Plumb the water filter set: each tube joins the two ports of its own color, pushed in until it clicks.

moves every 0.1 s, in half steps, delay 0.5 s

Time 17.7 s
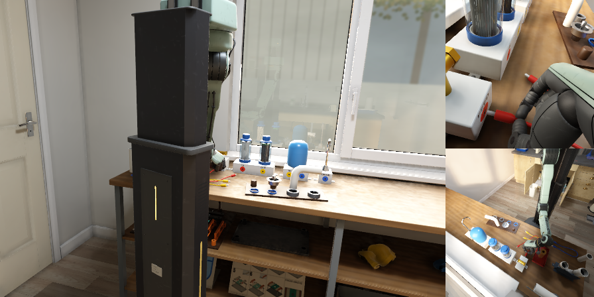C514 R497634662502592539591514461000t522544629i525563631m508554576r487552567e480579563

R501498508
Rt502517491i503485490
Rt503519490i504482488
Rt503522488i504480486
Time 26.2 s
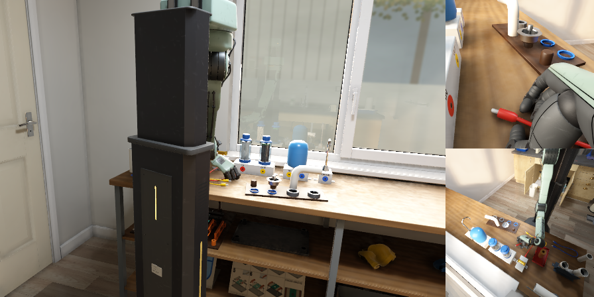C514 R521640646538587532564500423012t522535628i523578630m508552589r487548580e484579564

Rt499502500i500495500
Rt500503500i501495500
R500502500t500504500i501495500
Rt500504501i501495500
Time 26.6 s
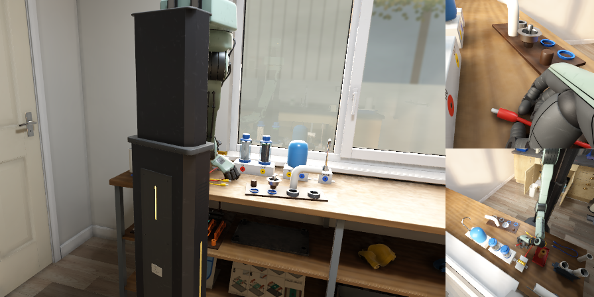C514 R521640646538587532564500423006t523538628i524573630m508552589r487548580e484579564

Rt499504501i500495500
Rt500505498i501494497
Rt501516492i503484490m500500497r500501497
Rt503526484i506476481m500500496r500500496
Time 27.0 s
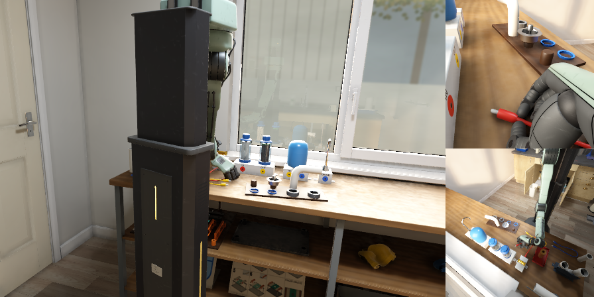C514 R521640646538587532564500423000t523540628i525566631m508552589r487548580e485579564

Rt504527483i506475480
R502492499t504527483m500500496r500500497
R502482499m500500496r500500497
R500474500t503523486i505479485m500500496r500500497
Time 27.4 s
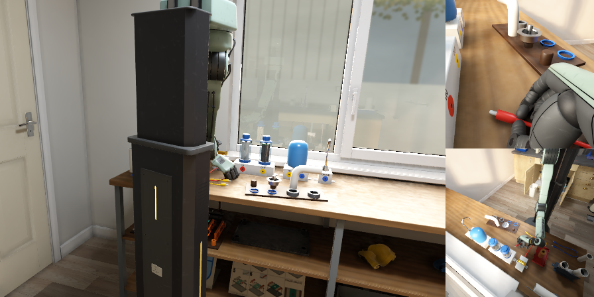C514 R521639646538587532564500423000t523542629i525564632m508552589r487548580e484579564

R500470500t502520489i504482488m500500496r500501497
R500480500t501516492i503485491m500500496r500501497
Rt501513494i503488493r500501497
Rm500500497r500501497
